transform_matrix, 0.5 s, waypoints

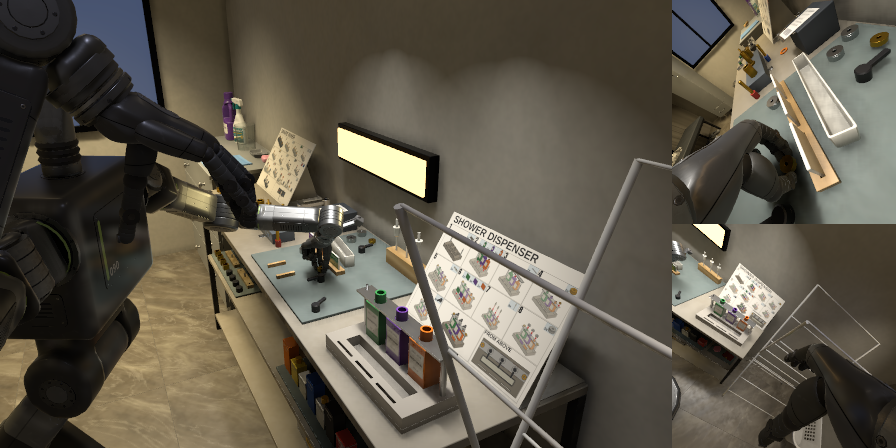R 321 -342 548, 0 0 -100, 89 45 0, 96, tips 15 -12 123, 21 106 124, 4 106 125, -13 107 122, -28 104 102. L 402 582 25, 0 0 -100, 49 -87 0, 21, tips 15 -29 124, 24 -65 125, 6 -65 125, -10 -40 66, -21 -39 59. Base. Camera 488 -823 736, -2 93 -37, 100 2 -2
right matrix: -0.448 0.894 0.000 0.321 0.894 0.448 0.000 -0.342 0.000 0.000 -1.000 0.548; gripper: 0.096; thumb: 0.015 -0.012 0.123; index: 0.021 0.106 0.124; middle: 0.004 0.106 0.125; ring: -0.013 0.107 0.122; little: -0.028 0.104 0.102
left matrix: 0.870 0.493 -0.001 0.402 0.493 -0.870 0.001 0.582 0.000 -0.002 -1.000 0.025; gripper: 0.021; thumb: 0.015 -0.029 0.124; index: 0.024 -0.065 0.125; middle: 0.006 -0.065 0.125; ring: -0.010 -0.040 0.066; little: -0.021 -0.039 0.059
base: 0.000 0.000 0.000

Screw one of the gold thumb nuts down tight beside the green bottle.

right matrix: -0.448 0.894 -0.001 0.321 0.894 0.448 0.002 -0.342 0.002 0.000 -1.000 0.548
left matrix: 0.870 0.493 -0.001 0.402 0.493 -0.870 0.001 0.582 0.000 -0.001 -1.000 0.044; gripper: 0.003; thumb: 0.018 -0.056 0.114; index: 0.021 -0.050 0.121; middle: 0.005 -0.051 0.119; ring: -0.010 -0.040 0.061; little: -0.020 -0.040 0.055
